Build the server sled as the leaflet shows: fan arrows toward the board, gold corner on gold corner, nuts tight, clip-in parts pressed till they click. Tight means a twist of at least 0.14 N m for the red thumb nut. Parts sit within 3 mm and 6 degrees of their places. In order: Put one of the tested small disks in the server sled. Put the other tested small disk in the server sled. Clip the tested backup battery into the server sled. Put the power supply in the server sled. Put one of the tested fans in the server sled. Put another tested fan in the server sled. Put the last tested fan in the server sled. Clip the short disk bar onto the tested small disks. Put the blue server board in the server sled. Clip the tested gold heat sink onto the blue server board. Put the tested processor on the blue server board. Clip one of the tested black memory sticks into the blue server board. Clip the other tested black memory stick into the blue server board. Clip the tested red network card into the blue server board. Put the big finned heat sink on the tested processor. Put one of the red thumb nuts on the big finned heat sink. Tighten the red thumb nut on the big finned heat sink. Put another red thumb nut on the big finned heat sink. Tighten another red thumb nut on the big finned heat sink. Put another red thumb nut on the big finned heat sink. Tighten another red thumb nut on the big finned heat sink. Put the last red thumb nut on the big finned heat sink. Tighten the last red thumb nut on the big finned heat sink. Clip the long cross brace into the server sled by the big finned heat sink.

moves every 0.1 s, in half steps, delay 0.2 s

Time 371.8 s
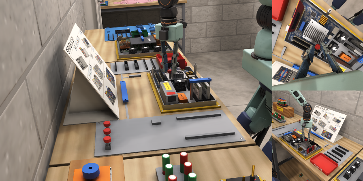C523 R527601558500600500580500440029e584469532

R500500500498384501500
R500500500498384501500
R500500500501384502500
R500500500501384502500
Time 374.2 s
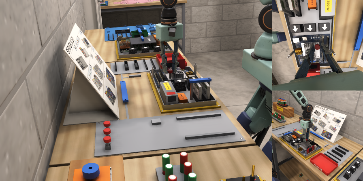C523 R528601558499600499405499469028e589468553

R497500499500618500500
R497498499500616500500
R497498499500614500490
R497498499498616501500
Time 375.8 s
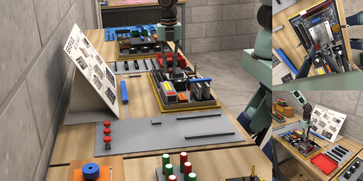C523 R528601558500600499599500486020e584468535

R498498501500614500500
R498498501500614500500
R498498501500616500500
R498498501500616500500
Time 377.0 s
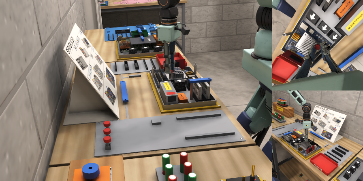C523 R528601558499600500450500413020e580472519

R500500500500384500500
R502500499500382500500
R502500499500384500500
R502500499500384500500
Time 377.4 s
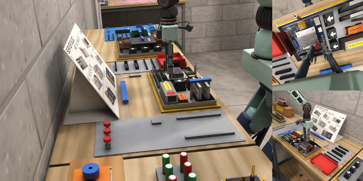C523 R527601558499600500516500401030e580471522

R500500500500382500500
R500500500500384500500
R500500500500384500500
R500500500500384500500
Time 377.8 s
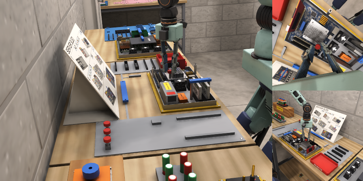C523 R527601558499600500586500450030e583469529

R500500500500384500500
R500500500500386500500
R500500500500384500500
R500500500500382500500
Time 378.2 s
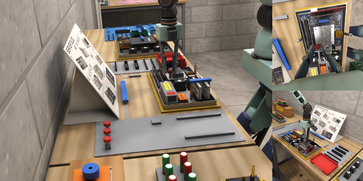C523 R527601558500600500594501533030e584468535

R500500500500382500500
R500500500500384500500
R500500500500384500500
R500500500500384500500
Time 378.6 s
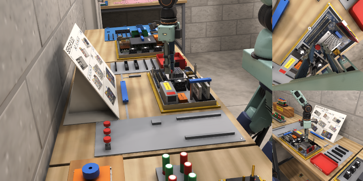C523 R527601558499600500544500590030e586468539

R500500500500386500500
R500500500500384500500
R500500500500384500500
R502500499500386500500
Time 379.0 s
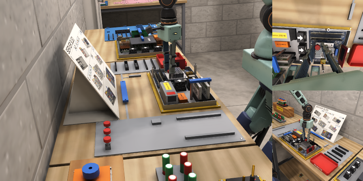C523 R527601558500600500450500586030e587467544

R502500499500384500500
R500500500500384500500
R498500501501382502500
R500500500501392502500
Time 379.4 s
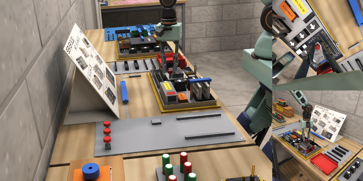C523 R528601558500600499402500517030e588468548

R502500499500434500500
hold
R498500501500496500500
hold
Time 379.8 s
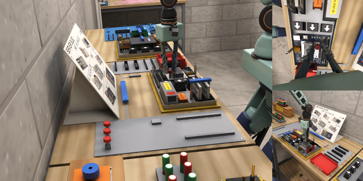C523 R528601558500600499410499456030e589468552

hold
R500500500500550500484
R500500500500598500500
R499500498500616500500
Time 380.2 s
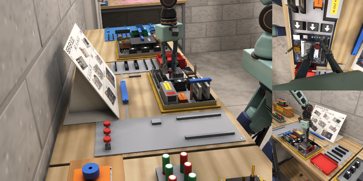C523 R528601558500600499409499459030e589468552

R497498499500616500500
R497498499500616500500
R497498499498618501500
R497498499498616501490
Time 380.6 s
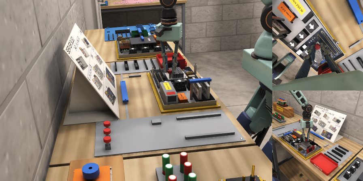C523 R528601558500600500410500543021e588468548

R497498499500616500500
R497498499500616500500
R496498500500616500500
R496498500500616500500
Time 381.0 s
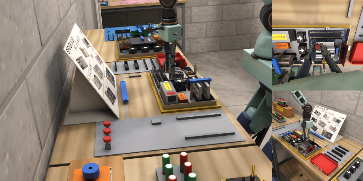C523 R528601558500600500475500597021e587467544

R496498500498614501500
R496498500498618501500
R496498502500618500500
R496498502500618500500
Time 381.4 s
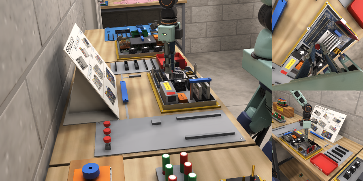C523 R528601558500600500548500588021e586468539

R496498502500618500500
R498498501500616500500
R498498501500616500500
R498498501500616500500
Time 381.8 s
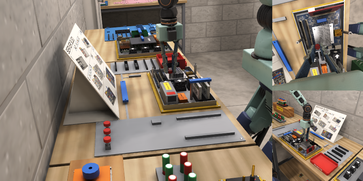C523 R528601558500600499600500507021e584468535

R498498501500616500500
R498498501500616500500
R498498501500616500500
R498498501500618500500
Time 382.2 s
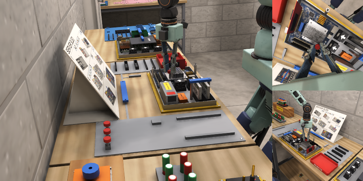C523 R528601558500600499570500428021e583469529

R498498501500616500500
R500498500500618500500
R500498500500610500500e486518454
R500498500500566500500
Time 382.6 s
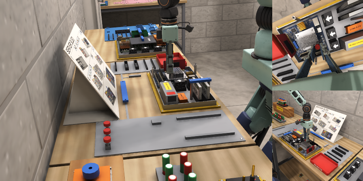C523 R528601558499600500489500401021e581471522

R500498500500524500500
hold
hold
hold
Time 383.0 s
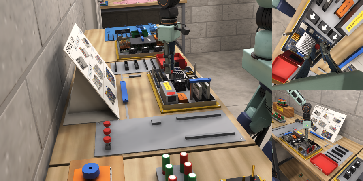C523 R528601558499600500450500413021e579473516

hold
R500496500
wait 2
R500496500500452500510
R500496500500402500508
R500498500500384500500
R500500500500384500500
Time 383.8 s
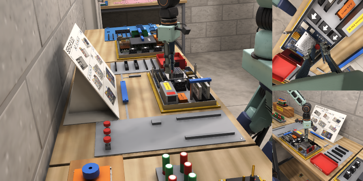C523 R528601558499600500454500411021e579473517

R500500500500384500500
R502500499500384500500
R500500500500386500500
R500500500500384500500
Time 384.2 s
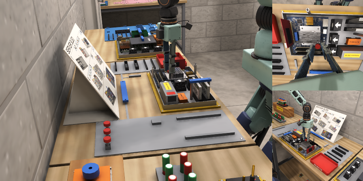C523 R527601558499600500548500412029e582470525

R500500500500384500500
R500500500500384500500
R500500500500386500500
R500500500500384500500
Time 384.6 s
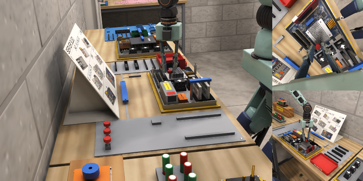C523 R527601558499600500598501480029e584468532

R500500500500384500500
R500500500500384500500
R500500500500384500500
R500500500500386500500
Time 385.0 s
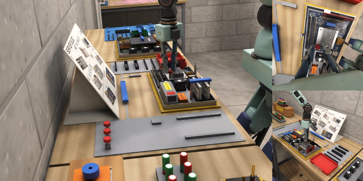C523 R527601558500600500585501553029e585468537

R500500500500384500500
R500500500500384500500
R500500500500382500500
R500500500500384500500
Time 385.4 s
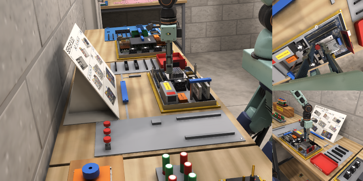C523 R527601558500600500503500600029e586467541

R500500500500384500500
R502500499500384500500
R502500499500386500500
R500500500500386500500
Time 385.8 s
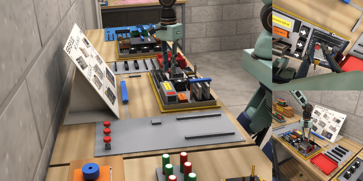C523 R527601558500600500432500573029e587467546

R500500500500384500500
R500500500500392500500
R500500500498434501500
R500500500498476501500
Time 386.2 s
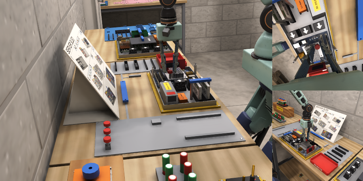C523 R527601558500600500401500484029e588468550

hold
hold
hold
hold
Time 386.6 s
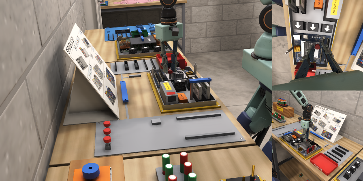C523 R528601558500600499411499455029e589468552

hold
R500502500
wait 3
R500500500500550500484
R498500501500598500500
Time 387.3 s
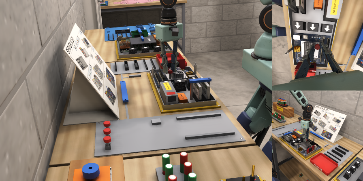C523 R528601558500600499410499456029e589468552

R500500500500614500500
R497500499500616500500
R497498499500616500500
R497498499500616500500
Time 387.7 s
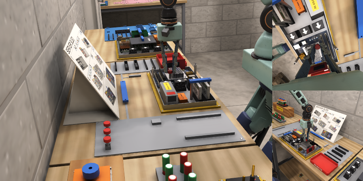C523 R528601558499600499401500511021e588468549

R497498499500618500490
R497498499500616500500
R497498499499616498500
R496498500499616498500
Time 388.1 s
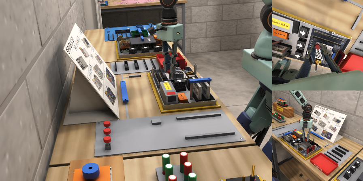C523 R528601558499600500445500584020e587467544

R496498500498616501500
R498498501499616503500
R498498501501616502500
R498498501500616500500
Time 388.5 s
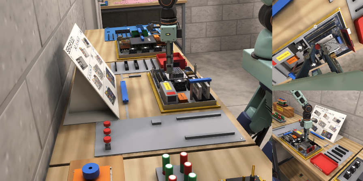C523 R528601558500600500529500596020e586468540

R498498501500618500500
R498498501500616500500
R498498501500616500500
R498498501500616500500
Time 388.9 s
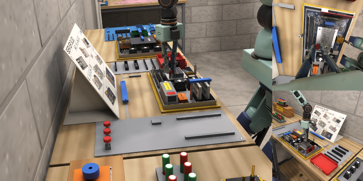C523 R528601558500600499587500549020e584468535

R498498501500616500500e492506467
R498498501500616500500
R498498501500616500500
R498498501500616500500
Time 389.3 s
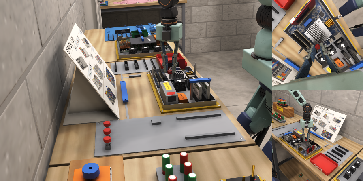C523 R528601558500600499593500464020e583469530

R498498501500618500500
R498498501500616500500
R498498501499616498500
R498498501499608498500e482520455
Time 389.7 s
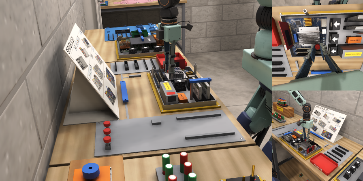C523 R528601558499600500522500402020e581471522

R498498501500568500500
hold
hold
hold
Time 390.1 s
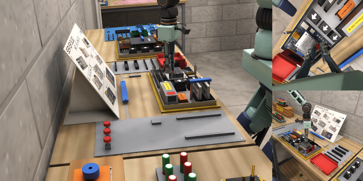C523 R528601558500600500452500412020e578474515

R498498501501452502510
R498498501501402502509
R498498501500382500500
R502500499500382500500
